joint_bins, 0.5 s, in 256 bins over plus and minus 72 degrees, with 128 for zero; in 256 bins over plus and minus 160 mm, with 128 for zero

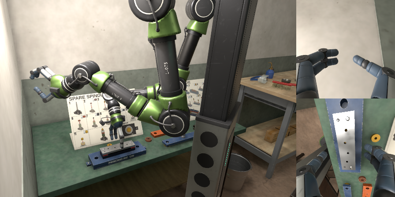R joints -33 7 77 43 -104 67, 345 61 876, -11 7 -99, 85 -50 -13, 93, tips 0 -56 145, 12 54 146, -12 54 146. L joints 18 -20 139 1 -66 -1, 511 357 1235, 96 29 4, 4 1 -100, 32, tips 0 25 129, 12 -24 131, -12 -24 131. Torso joints 790. Base. Camera -244 798 1489, 46 -81 -37, -86 -51 4

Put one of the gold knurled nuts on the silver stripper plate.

128 128 128 128 128 128 255 128 121 127 128 137 127 128 137 127 128 128 128 128 128 128 65 128 128 128 128 128 128 128 128 128 128 128 128 128
